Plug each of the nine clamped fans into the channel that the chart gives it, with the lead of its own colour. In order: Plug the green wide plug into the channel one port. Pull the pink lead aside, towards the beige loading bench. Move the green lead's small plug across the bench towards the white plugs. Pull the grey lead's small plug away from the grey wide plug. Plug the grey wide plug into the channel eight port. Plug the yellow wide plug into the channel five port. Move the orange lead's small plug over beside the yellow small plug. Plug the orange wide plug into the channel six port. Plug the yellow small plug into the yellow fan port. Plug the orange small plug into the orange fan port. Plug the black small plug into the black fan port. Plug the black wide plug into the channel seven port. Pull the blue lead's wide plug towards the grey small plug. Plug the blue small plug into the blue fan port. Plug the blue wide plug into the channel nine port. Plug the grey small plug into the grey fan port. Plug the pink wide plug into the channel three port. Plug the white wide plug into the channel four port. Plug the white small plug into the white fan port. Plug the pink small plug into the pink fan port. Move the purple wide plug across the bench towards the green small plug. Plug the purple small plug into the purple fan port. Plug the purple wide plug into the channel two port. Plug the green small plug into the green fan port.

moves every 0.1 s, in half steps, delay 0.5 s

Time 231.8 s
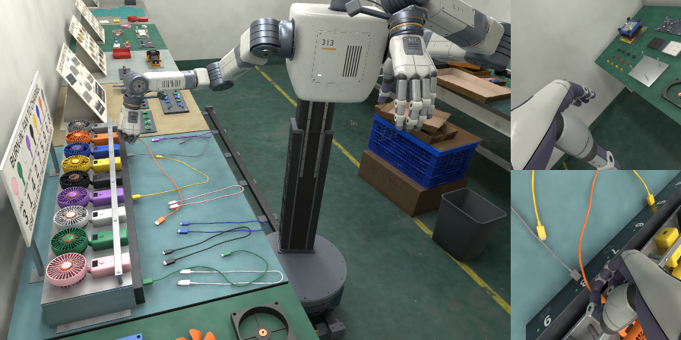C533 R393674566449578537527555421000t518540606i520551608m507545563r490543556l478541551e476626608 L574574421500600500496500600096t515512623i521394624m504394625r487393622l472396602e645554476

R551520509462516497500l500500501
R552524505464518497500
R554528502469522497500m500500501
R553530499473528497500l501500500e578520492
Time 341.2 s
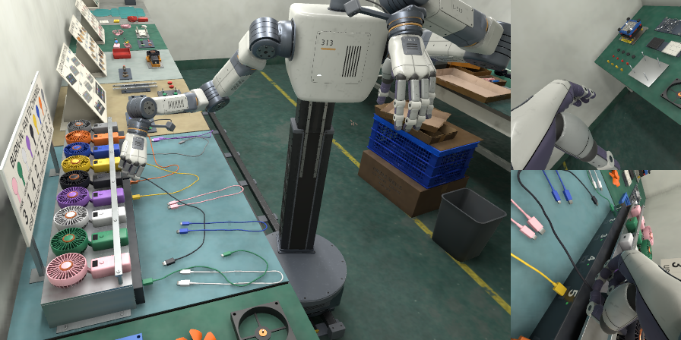C533 R414674500460591492534506406000t518540606i520552608m507545562r490543556l478542551e472638589 L573574421500600500496500600096t515512623i521394624m504394625r487393622l472396602e644554476

Rt500496499i499505499m499499506r500498506l501498505
Rt499490500i498512499m499498508l501497506
Rt499488501i498513500m500500506l501499506
Rm500501504r500500502l500500504
Rt500497501i500503501m500500502r500500502
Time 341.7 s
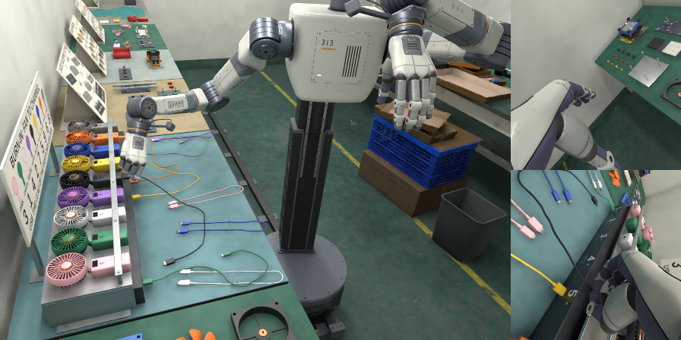C533 R414674500460591492534506406000t518540606i520552608m507545562r490543556l478542551e472638589 L573574421500600500496500600096t515512623i521394624m504394625r487393622l472396602e644554476

Rm500499503r500500502
Ri500499500r500500502
Rr500500502
hold
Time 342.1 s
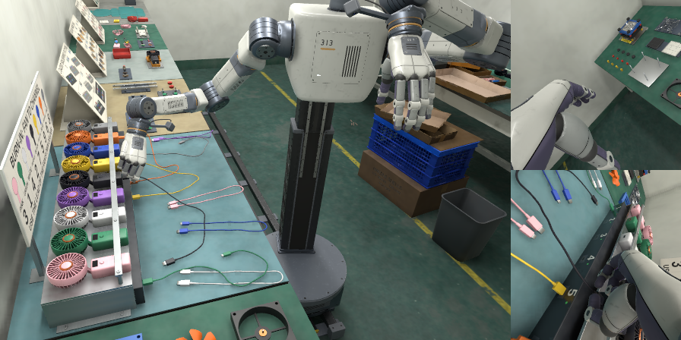C533 R414674500460591492534506406006t518532606i518562607m506544570r490541562l479539557e472638589 L573574421500600500496500600096t515512623i521394624m504394625r487393622l472396602e644554476

Rr500500501
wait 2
R519482495496492505500t500498499i500502500
R542466488491486511500
R567464466487484514500
R581480444490486513500
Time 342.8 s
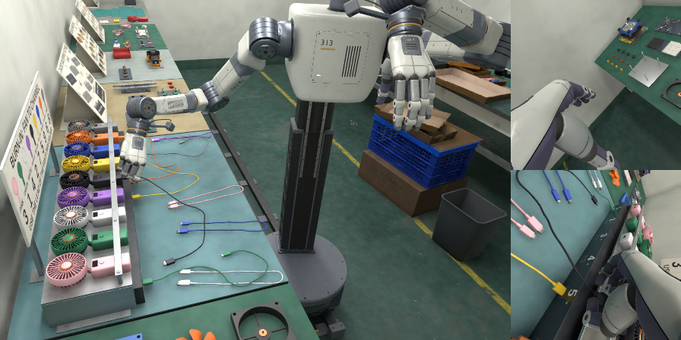C533 R414674500460591492534506406010t518529607i518565608m506543574r490540566l479539559e472638589 L573574421500600500496500600096t515512623i521394624m504394625r487393622l472396602e644554476

R586496422491488511500
R583506414492490508500e521534461
R578514407493492506500e521538448
R572518405493492506500e518536438
R564522403495492507500e514532432
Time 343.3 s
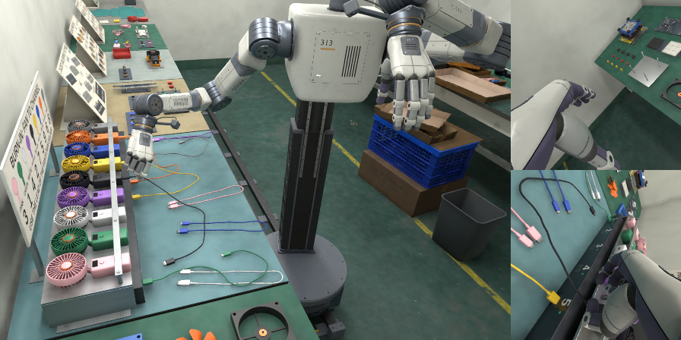C533 R421669498456588484540504409012t518527606i518567608m506543574r490540566l479539559e475639591 L573574421500600500496500600096t515512623i521394624m504394625r487393622l472396602e644554476

R557528400495492507500e515532426
R554532397496494505500e517530420
R552532396494494504500e520526419
R551530398494494504500e523524416
